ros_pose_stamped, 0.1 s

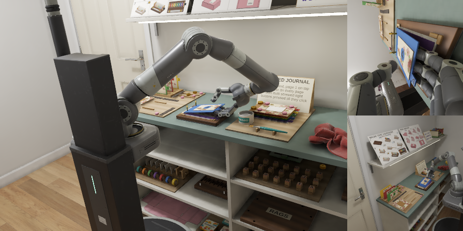R 513 -168 898, -9 88 -47, 3 -47 -88, 34, tips 0 -30 176, 30 28 178, 0 27 178, -30 27 178. Base. Camera -722 -909 1435, 71 60 -37, 61 -79 -11
pose: {position: {x: 0.5130, y: -0.1677, z: 0.8981}, orientation: {x: -0.857, y: -0.039, z: 0.032, w: 0.514}}
gripper: {position: 0.0335}
thumb: {thumb_x: 0.0000, thumb_y: -0.0295, thumb_z: 0.1756}
index: {index_x: 0.0303, index_y: 0.0275, index_z: 0.1778}
middle: {middle_x: 0.0000, middle_y: 0.0273, middle_z: 0.1782}
ring: {ring_x: -0.0303, ring_y: 0.0273, ring_z: 0.1776}
base: {forward: 0.0000, left: 0.0000, turn_left: 0.000}

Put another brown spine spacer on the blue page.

pose: {position: {x: 0.5136, y: -0.1667, z: 0.8992}, orientation: {x: -0.875, y: -0.037, z: 0.034, w: 0.482}}
thumb: {thumb_x: 0.0000, thumb_y: -0.0297, thumb_z: 0.1756}
index: {index_x: 0.0303, index_y: 0.0274, index_z: 0.1777}
middle: {middle_x: 0.0000, middle_y: 0.0268, middle_z: 0.1781}
ring: {ring_x: -0.0303, ring_y: 0.0273, ring_z: 0.1775}
